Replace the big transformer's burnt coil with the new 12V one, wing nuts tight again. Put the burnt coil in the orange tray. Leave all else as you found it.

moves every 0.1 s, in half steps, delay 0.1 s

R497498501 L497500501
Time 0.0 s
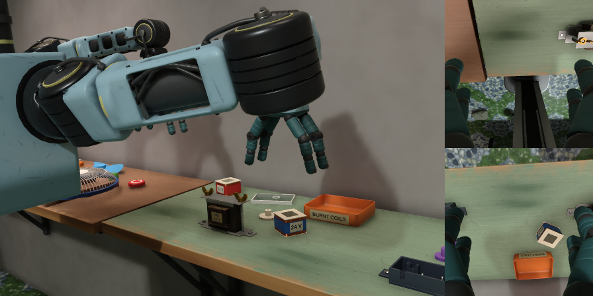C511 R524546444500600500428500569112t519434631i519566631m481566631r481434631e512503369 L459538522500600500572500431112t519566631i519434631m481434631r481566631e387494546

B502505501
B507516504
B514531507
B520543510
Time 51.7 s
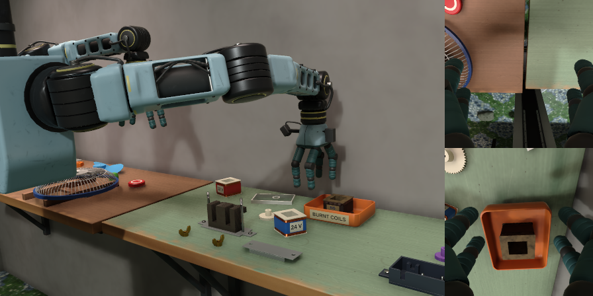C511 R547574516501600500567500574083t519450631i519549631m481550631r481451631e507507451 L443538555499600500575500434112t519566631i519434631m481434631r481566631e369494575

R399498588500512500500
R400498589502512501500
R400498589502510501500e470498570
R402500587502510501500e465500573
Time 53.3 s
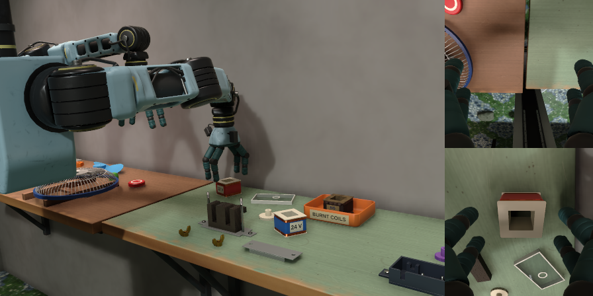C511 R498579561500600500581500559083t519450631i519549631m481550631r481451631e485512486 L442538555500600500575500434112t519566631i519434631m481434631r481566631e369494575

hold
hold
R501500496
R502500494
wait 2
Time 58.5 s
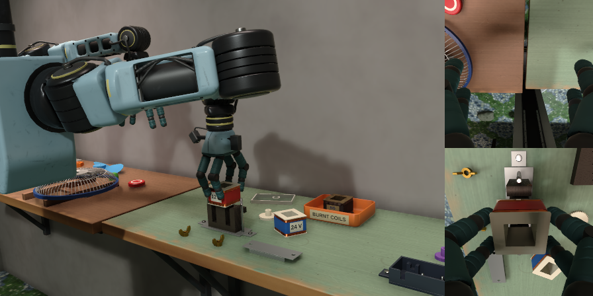C511 R496571492500600500565500576051t519468630i519535631m481535631r481468631e507504417 L443538555500600500575500434112t519566631i519434631m481434631r481566631e370494575

hold
hold
hold
R496496502
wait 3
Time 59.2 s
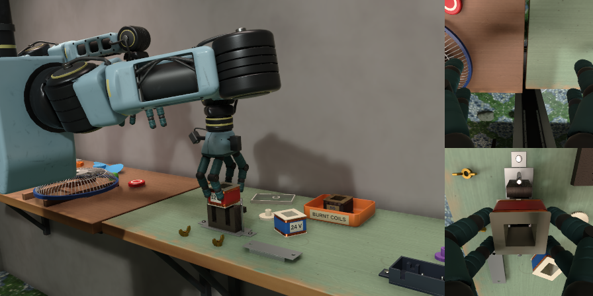C511 R496571492500600500565500576051t519468630i519535631m481535631r481468631e507504417 L443538555500600500575500434112t519566631i519434631m481434631r481566631e370494575

hold
R498498499
R497500498498502499500
R497504498
R497506498
R497508498
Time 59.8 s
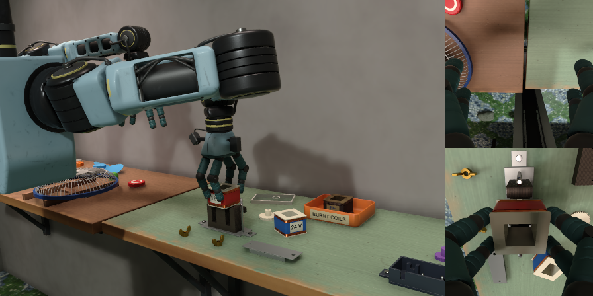C511 R496572492500600500566500575051t519468630i519535631m481535631r481468631e508504418 L443538555500600500575500434112t519566631i519434631m481434631r481566631e370494575

R498510499
R497510500
R497510500
R497510500
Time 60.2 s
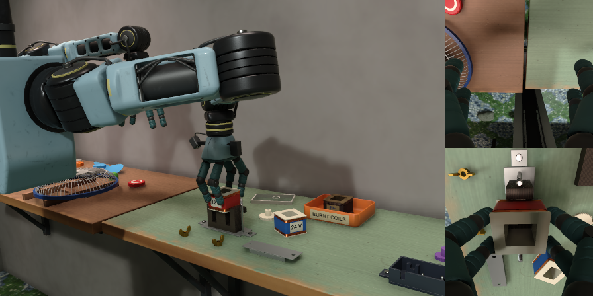C511 R496575492500600500566500575051t519468630i519535631m481535631r481468631e508505418 L443538555500600500575500434112t519566631i519434631m481434631r481566631e370494575

R497510498
R498510499
R498510499
R497510500
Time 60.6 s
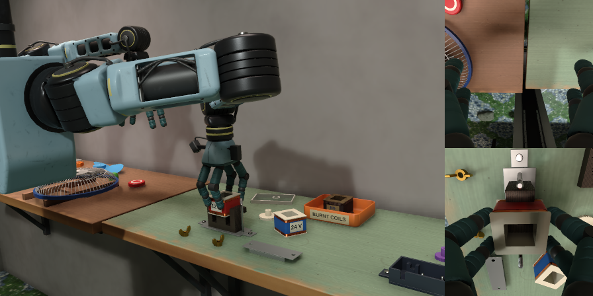C511 R496577492500600500566500575051t519468630i519535631m481535631r481468631e508505418 L443538555500600500575500434112t519566631i519434631m481434631r481566631e370494575

R496510499
R497510498
R498510499
R498510499
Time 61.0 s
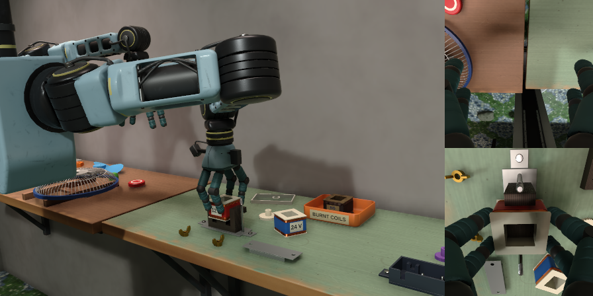C511 R496579492500600500566500575051t519468630i519535631m481535631r481468631e508506419 L443538555500600500575500434112t519566631i519434631m481434631r481566631e370494575

R498512499
R498512499
R497510500
R497506500
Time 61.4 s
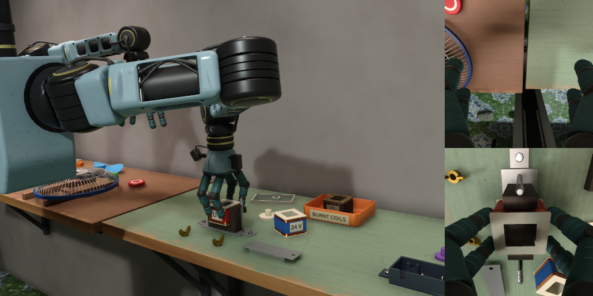C511 R496582492500600500566500575051t519468630i519535631m481535631r481468631e508507419 L443538555500600500575500434112t519566631i519434631m481434631r481566631e370494575

R498502499
hold
hold
R498502499t500508499i500486498m500487498r500513498
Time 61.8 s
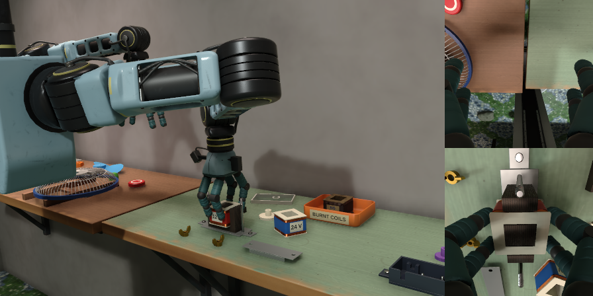C511 R496582492500600500566500575051t519468630i519535631m481535631r481468631e508507419 L443538555500600500575500434112t519566631i519434631m481434631r481566631e370494575

Rt500501500i500501500m500501500r500501500
Rt500498500i500502500m500502500r500498500
R498498499t500496500i500504500m500504500r500496500
R498486499t500494500i500504500m500504500r500493500e499488502
R497468500t500494500i500504500m500504500
R497440508t500497500i500501500m500501500r500496500
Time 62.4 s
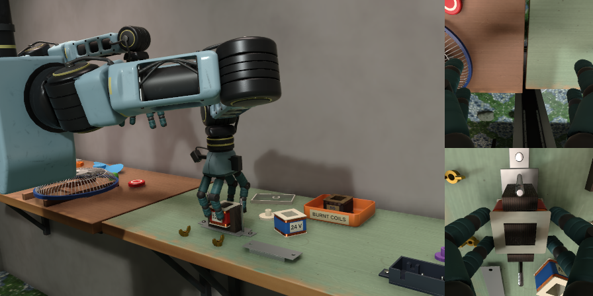C511 R496581492500600500566500575062t519462631i519540631m481540631r481462631e508506419 L443538555499600500575500434112t519566631i519434631m481434631r481566631e370494575

R498420520
R501426550m500499500
R505448579500498500500
R508490603
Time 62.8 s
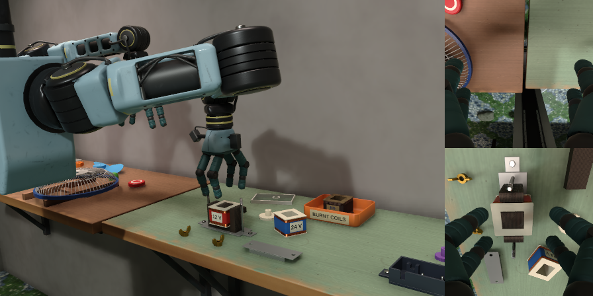C511 R496569499500600500566500575063t519461631i519540631m481540631r481461631e508501425 L443538555500600500575500434112t519566631i519434631m481434631r481566631e370494575

R509524612
R508552606e496508613
R507564593e492518602
R505564565e491522575
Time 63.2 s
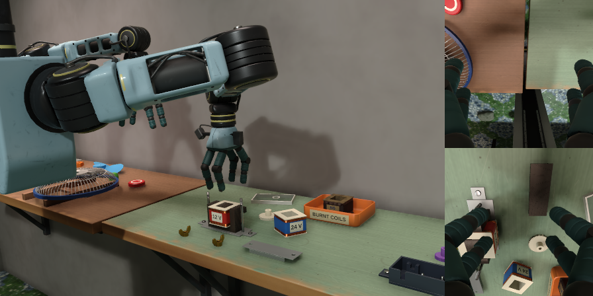C511 R498575517500600499566501575063t519461631i519540631m481540631r481461631e508502444 L443538555500600500575500434112t519566631i519434631m481434631r481566631e370494575

R503556541
R500540517
R499526504
R498514499
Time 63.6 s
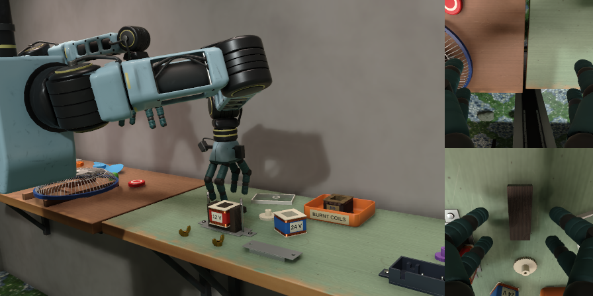C511 R499583523500600499566501576063t519461631i519540631m481540631r481461631e507505450 L443538555500600500575500434112t519566631i519434631m481434631r481566631e369494575

hold
hold
hold
R500512500t500506500i500495500m500495500r500505500
R500526500
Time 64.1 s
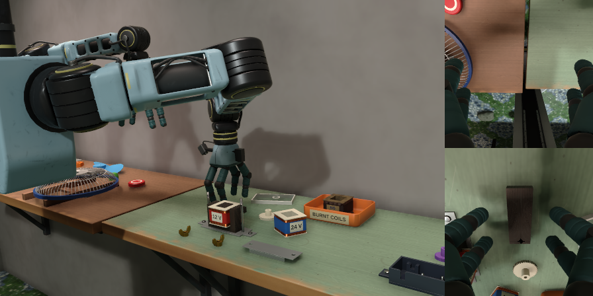C511 R499584523500600500565500576063t519461631i519540631m481540631r481461631e507506450 L443538555500600500575500434112t519566631i519434631m481434631r481566631e369494575

R500536500i500495500m500495500r500505500
R500534500t500505500i500495500m500495500r500505500
R500524500t500505500i500495500m500495500r500505500
Ri500495500m500495500r500505500
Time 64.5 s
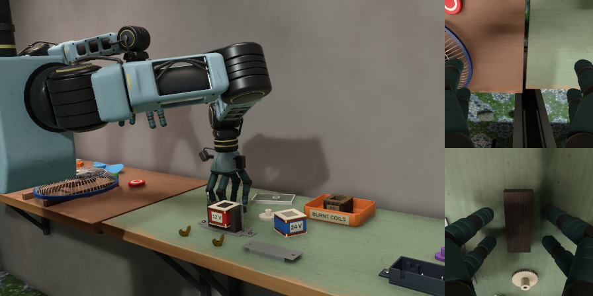C511 R499590523500600500565500576050t519468631i519534631m481534631r481466631e507508452 L443538555500600500575500434112t519566631i519434631m481434631r481566631e369494575

Rt500504500i500495500m500495500r500505500
Rt500504500i500495500m500495500r500505500
Rt500504500i500495500m500495500r500505500
Rt500504500i500495500m500495500r500505500
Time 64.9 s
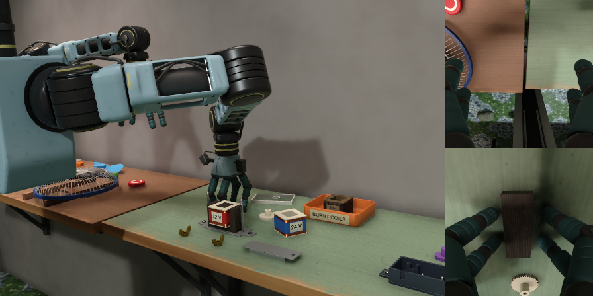C511 R499591523500600500565500576040t519473631i519529631m481529631r481472631e507509452 L443538555500600500575500434112t519566631i519434631m481434631r481566631e369494575

Rt500504500i500495500m500495500r500505500
Rt500504501i500495500m500495500r500505500
Rt500504501i500495500m500495500r500505500
Rt500499500i500495500m500495500r500505500
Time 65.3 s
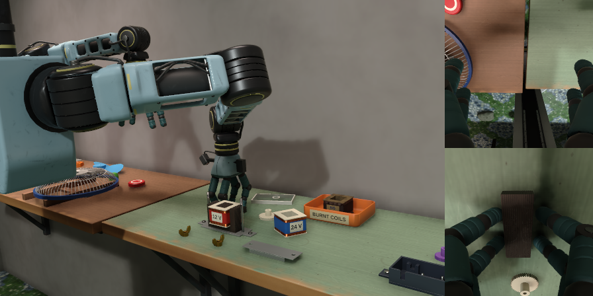C511 R499591523500600500565500576030t519477631i519524631m481524631r481477631e507509452 L443538555500600500575500434112t519566631i519434631m481434631r481566631e369494575

Ri500499500m500495500r500505500
Rt500507497i500491497m500491497r500508497
Rt500514496i500482494m500482494r500518494
Rt500519494i500475489m500475489r500525489
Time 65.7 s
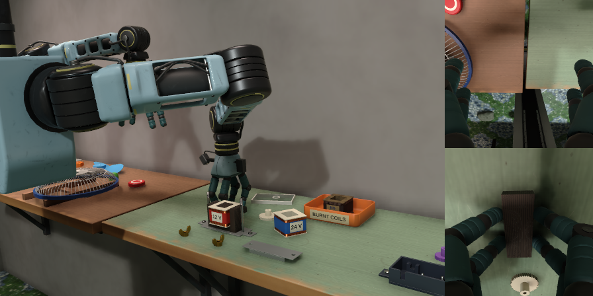C511 R499591523500600500565500576027t519478630i519521631m481522631r481479631e507509452 L443538555500600500575500434112t519566631i519434631m481434631r481566631e369494575

Rt500516495
R497496498
R497484498
R498466499
R498434496e500468490
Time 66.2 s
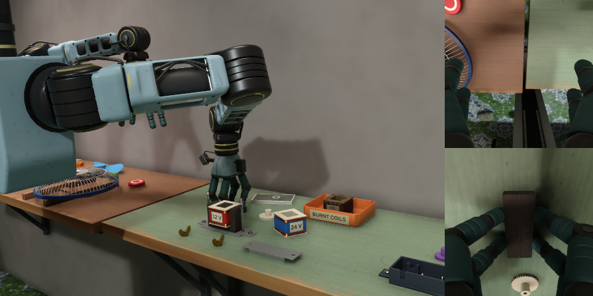C511 R499590523500600500565500576025t519480630i519521631m481521631r481480631e507508451 L443538555500600500575500434112t519566631i519434631m481434631r481566631e369494575

R498408489
R493392468
R492396443
R489420411
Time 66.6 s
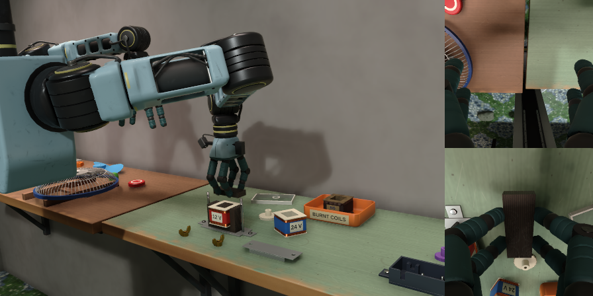C511 R499575520500600500565500576025t519480630i519521631m481521631r481480631e508501444 L443538555500600500575500434112t519566631i519434631m481434631r481566631e369493575

R487448390
R485474382
R485492389e495514393
R488512413e492516421
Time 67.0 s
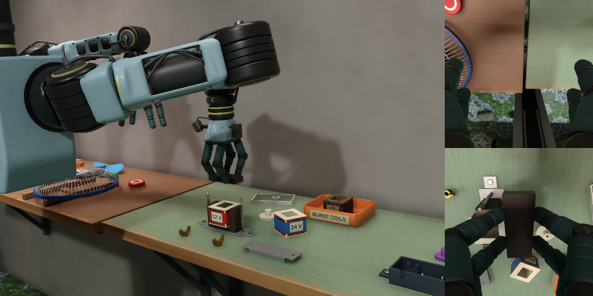C511 R497566502501600501565499576025t519480630i519521631m481521631r481480631e508501424 L443538555500600500575500434112t519566631i519434631m481434631r481566631e369494575

R491530440e493516451
R495542469
R496542488
R498534496
